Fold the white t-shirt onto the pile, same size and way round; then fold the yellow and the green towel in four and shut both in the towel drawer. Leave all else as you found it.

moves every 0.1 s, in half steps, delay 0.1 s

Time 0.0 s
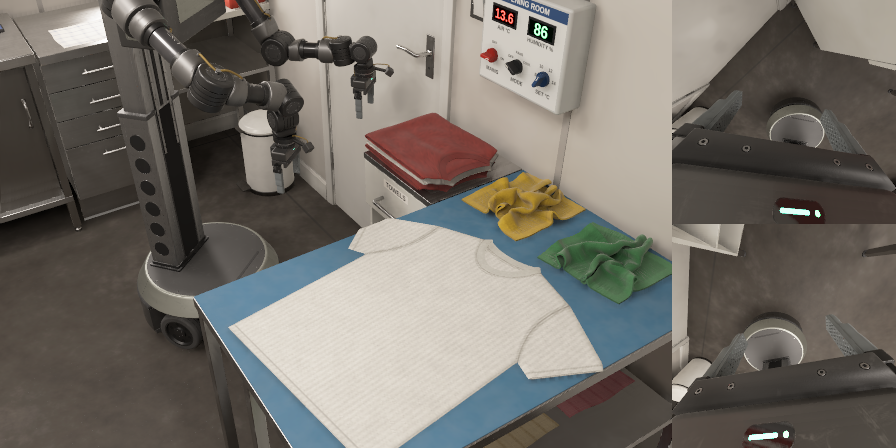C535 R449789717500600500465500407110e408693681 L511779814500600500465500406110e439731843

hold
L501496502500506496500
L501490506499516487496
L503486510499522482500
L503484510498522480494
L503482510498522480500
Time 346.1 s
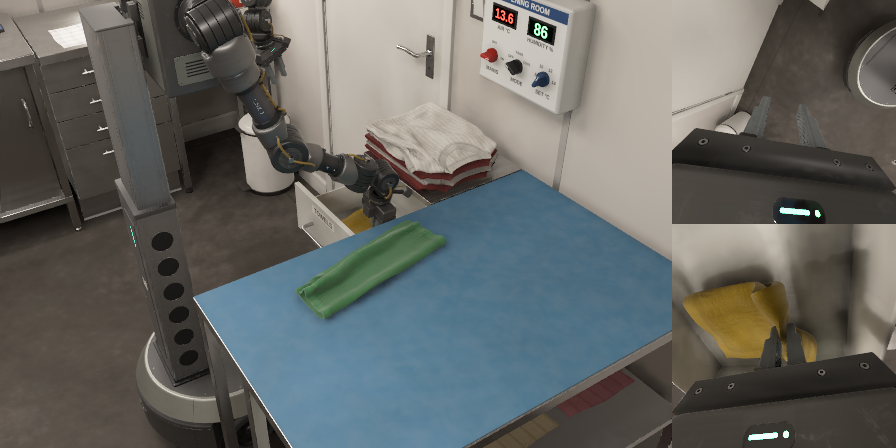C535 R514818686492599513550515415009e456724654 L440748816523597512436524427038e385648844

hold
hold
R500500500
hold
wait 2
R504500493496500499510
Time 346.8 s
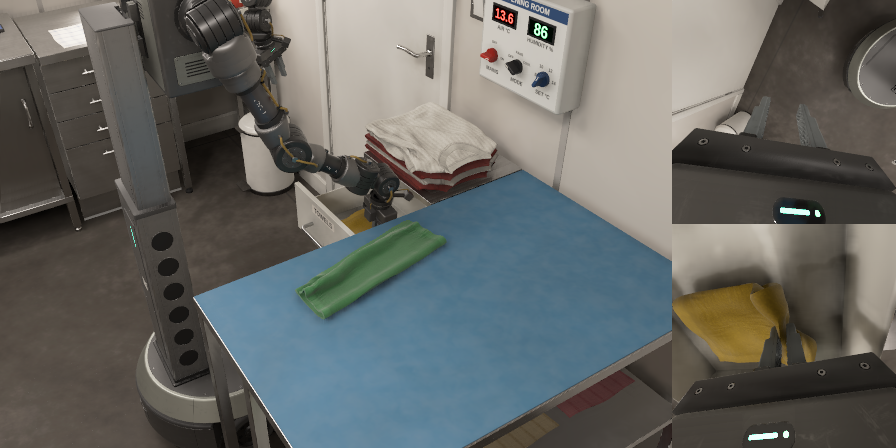C535 R515820685492599512550514414009e458724654 L440748816523597512436524427038e385648844

R509500486493500496522
R511500485493500496500
R511500487493500496523
R508498488493500496500
R506498489493500496506
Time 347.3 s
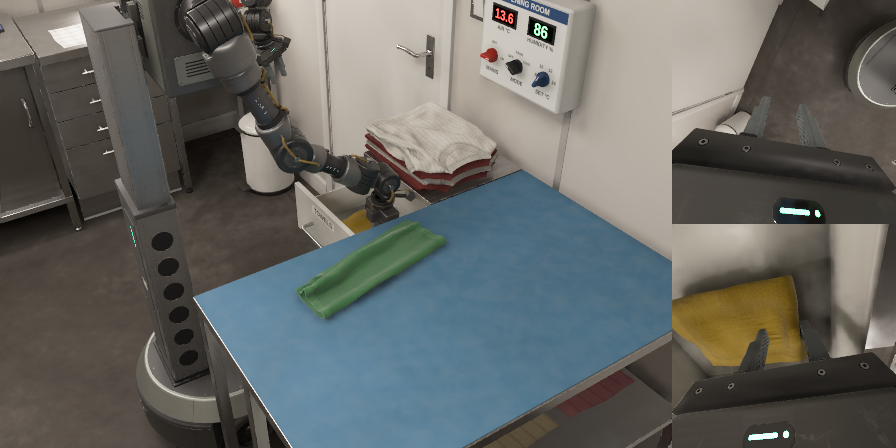C535 R517820682496600506550508414046e458724653 L440748816523597512436524427038e385648844

R506494489495500496500
R504488493495500496504
R504480495493500496500
R501474496493500496500
R500466500
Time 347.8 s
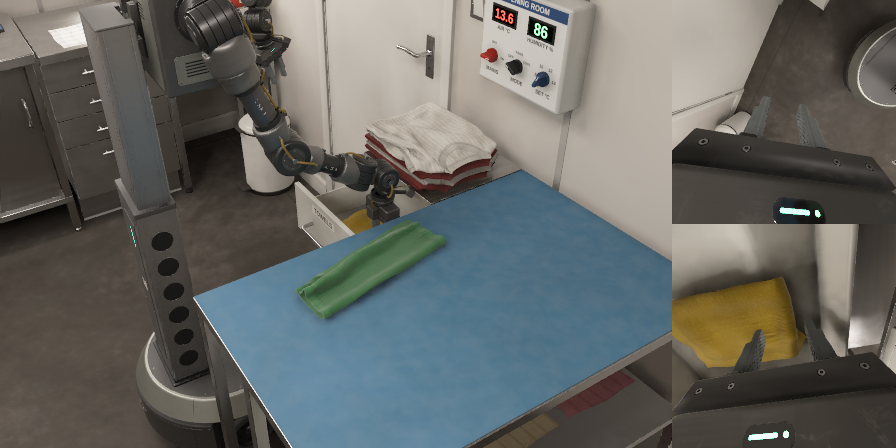C535 R518816680500600500550500413055e455725651 L440748816523597512436524427038e385648844

R497458503500500500504
R496448505
R496444507
R498440508
R496442505500500500503
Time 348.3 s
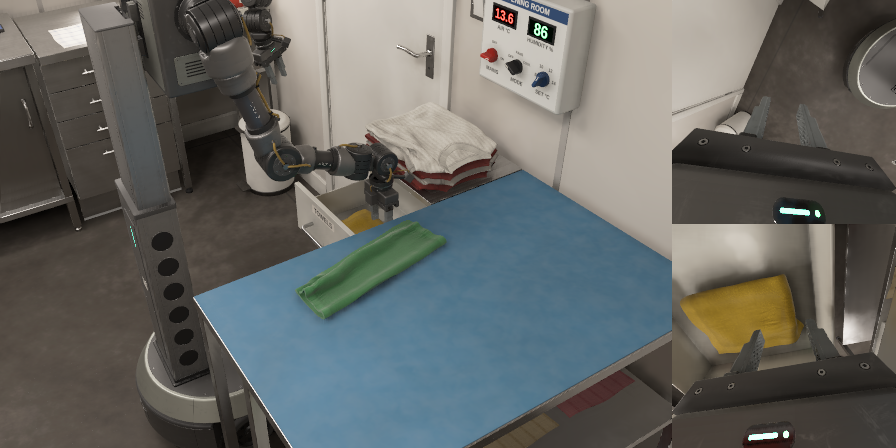C535 R517802681500600500550500413059e449727649 L440748816523597512436524427038e385648844

R499446502501502498500
R501450498502504494500
R499450496502506492500
R497450495502506492503
R498452493502506494500
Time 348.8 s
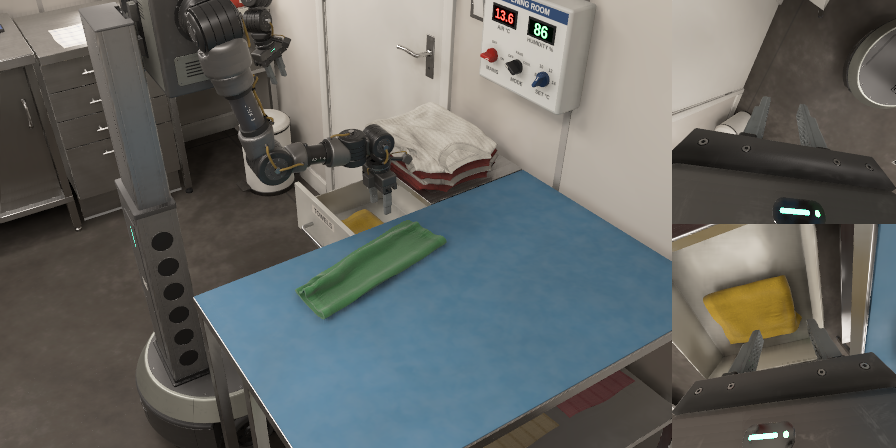C535 R517788681505600502547499412065e444729646 L440748816523597512436524427038e385648844

R499454491502506494500
R497454489502506492500
R496456486502504492503
R497456484502504492500
R497460484502506494500
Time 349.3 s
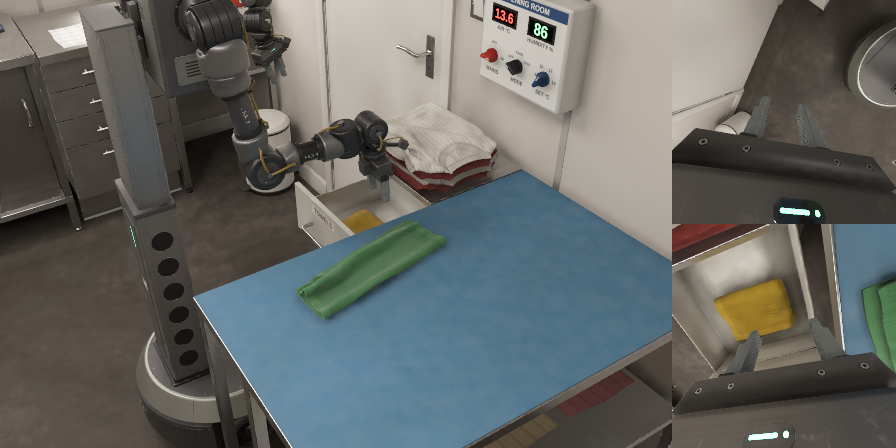C535 R516776678512599503543498410068e440730643 L440748816523597512436524427038e385648844

R499474489
hold
hold
hold
hold
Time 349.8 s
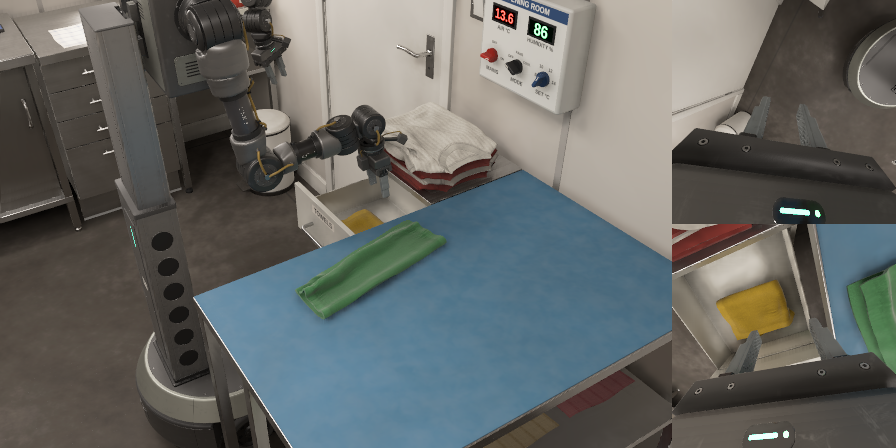C535 R516772677513599504541498409068e439730642 L440748816523597512436524427038e385648844

R499496477501512498500
R500492454501522496503
R500490441503528497500
R502490442503528497500
R499492443501528496500
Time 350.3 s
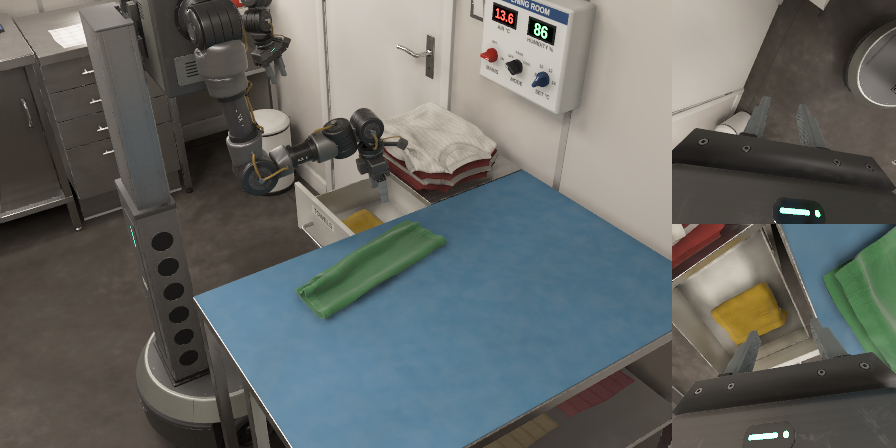C535 R516771666516599503524499403071e436731638 L440748816523597512436524427038e385648844

R499494443501528496500
R499494443503528497500
R499494445503528497503
R496496446501528496500
R497498444501528496500
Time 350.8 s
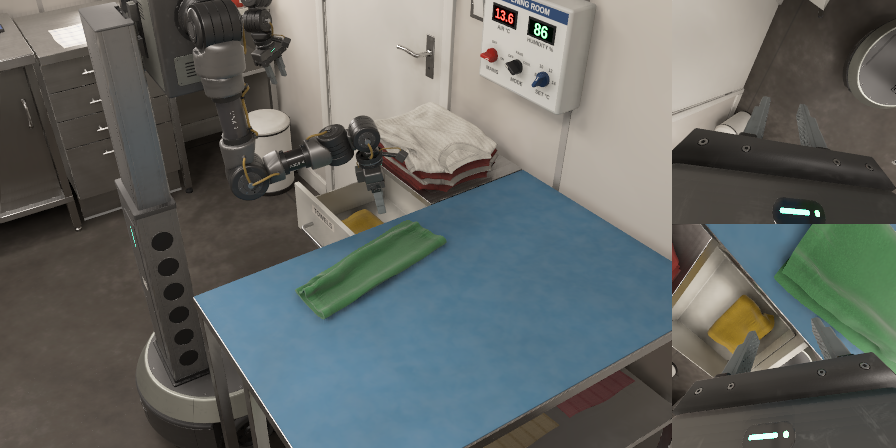C535 R516769651520598500498501400074e431731633 L440748816523597512436524427038e385648844

R497498444503528497500
R494498446503528499500
R492500445502528501500
R491502441501528503500
R490502438501528504500
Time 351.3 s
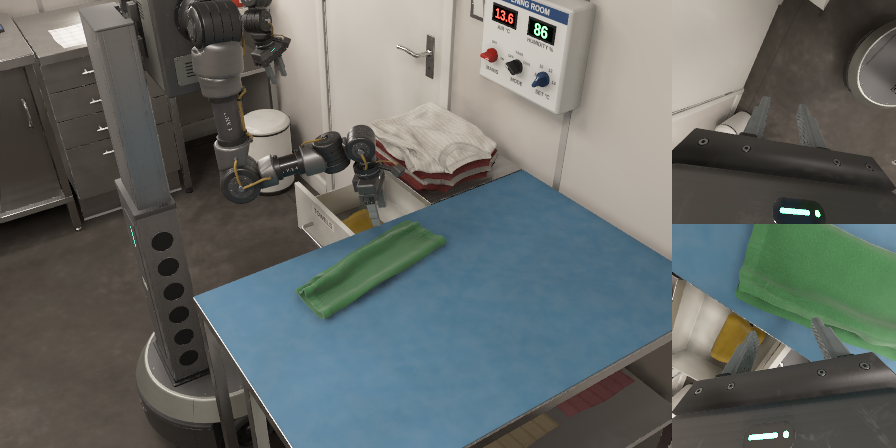C535 R514769636520598498472503404074e428731631 L440748816523597512436524427038e385648844

R489502436500528506500
R486504437501528504500
R486506437501528504500
R486506439501528504500
R487504441501526504500
